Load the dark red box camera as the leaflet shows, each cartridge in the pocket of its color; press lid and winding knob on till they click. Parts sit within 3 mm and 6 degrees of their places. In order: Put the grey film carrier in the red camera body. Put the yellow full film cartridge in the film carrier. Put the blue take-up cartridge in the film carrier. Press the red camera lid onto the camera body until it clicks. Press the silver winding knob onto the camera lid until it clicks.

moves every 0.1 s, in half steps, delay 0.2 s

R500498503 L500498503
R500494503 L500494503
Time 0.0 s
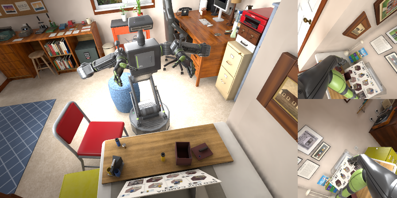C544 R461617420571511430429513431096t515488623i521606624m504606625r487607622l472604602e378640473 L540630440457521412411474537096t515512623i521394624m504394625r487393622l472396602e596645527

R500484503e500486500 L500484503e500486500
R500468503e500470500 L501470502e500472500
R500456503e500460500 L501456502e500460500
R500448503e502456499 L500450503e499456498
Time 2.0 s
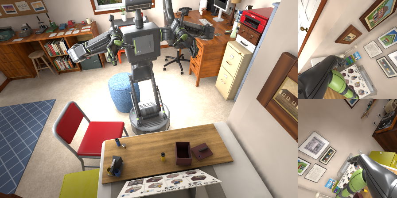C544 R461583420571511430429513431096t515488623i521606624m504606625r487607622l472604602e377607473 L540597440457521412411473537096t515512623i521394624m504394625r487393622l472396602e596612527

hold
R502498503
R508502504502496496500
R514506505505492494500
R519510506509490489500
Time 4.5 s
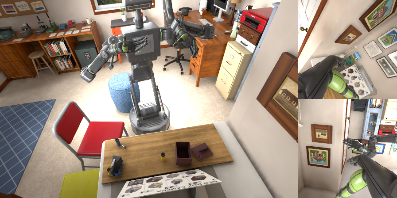C544 R470577438542428444590523537096t515488623i521606624m504606625r487607622l472604602e377654480 L540596440457521412411473537096t515512623i521394624m504394625r487393622l472396602e596612527

R366500442570482412500
R354518438567486412500
R343536441563488410500
R337556443559492408500e487544564
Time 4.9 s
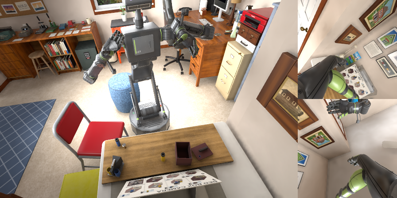C544 R440578424510450414572444541096t515488623i521606624m504606625r487607622l472604602e373665492 L540596440457521412411473537096t515512623i521394624m504394625r487393622l472396602e596612527

R335574450555498408500e484534566
R334588462550504409500e482528567
R335600477546510410500e482520570
R341610492540516412500e481514569
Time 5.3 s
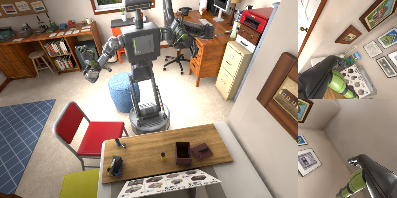C544 R402595413492489401513401510096t515488623i521606624m504606625r487607622l472604602e370673507 L540596440457521412411473537096t515512623i521394624m504394625r487393622l472396602e596612527

R349614511536520417500e481508569
R358614526532524422500e482502567
R367612542528528426500e483496565
R380606553524532431500e480492561
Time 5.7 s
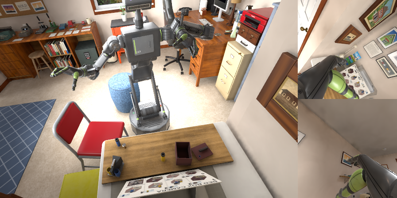C544 R368622414484524404450414486096t515488623i521606624m504606625r487607622l472604602e365675523 L540596440457521412411474537096t515512623i521394624m504394625r487393622l472396602e596612527

R393600563521536438500e481486556
R404590572519536444500e483482555
R416580578517536448500e484480553
R428568582516538454500e485478548
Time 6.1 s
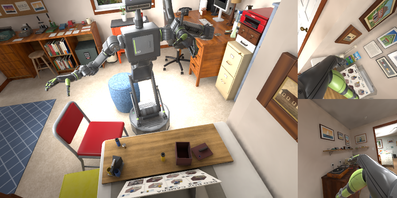C544 R343645428480547414413451493096t515488623i521606624m504606625r487607622l472604602e362673537 L540596440457521412411474537096t515512623i521394624m504394625r487393622l472396602e596612527

R440558581513536461500e486476542
R450548578513534466500e487476539
R458538578512534472500e487476534
R467530571510530476500e490476530
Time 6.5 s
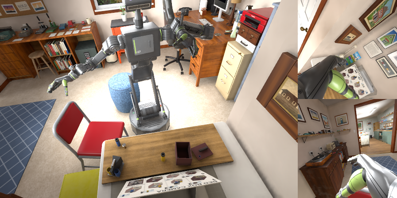C544 R329660446476562425403481515096t515488623i521606624m504606625r487607622l472604602e359668547 L540596440457521412411474537096t515512623i521394624m504394625r487393622l472396602e596612527

R474524563508526480500e492478526
R478516555508524484500e491480521 L502498503
R482512547508520487500e493482517
R488508538506516491500e495486514
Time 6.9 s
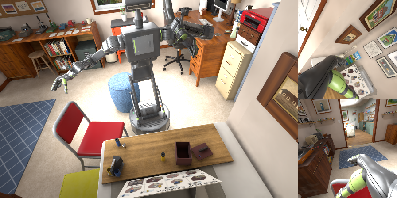C544 R323667460473571435406495534096t515488623i521606624m504606625r487607622l472604602e357663554 L540596440457521412411474537096t515512623i521394624m504394625r487393622l472396602e596612527

R492504530503512493500e497488512
R497502520502508496500e497492507
R498498511e498496501
R501498504502502499500
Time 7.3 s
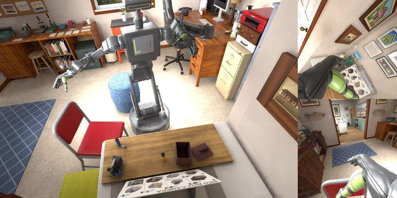C544 R320669467471574439410500543096t515488623i521606624m504606625r487607622l472604602e357661556 L540596440457521412411474537096t515512623i521394624m504394625r487393622l472396602e596612527

hold
hold
hold
hold
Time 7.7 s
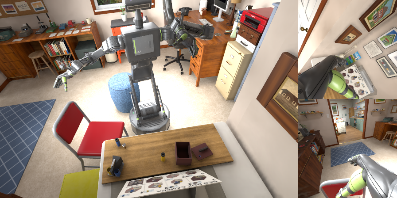C544 R320669467471575440410500544096t515488623i521606624m504606625r487607622l472604602e356661556 L540596440457521412411474537096t515512623i521394624m504394625r487393622l472396602e596612527

hold
R504494502
hold
R502496503
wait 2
B501500502
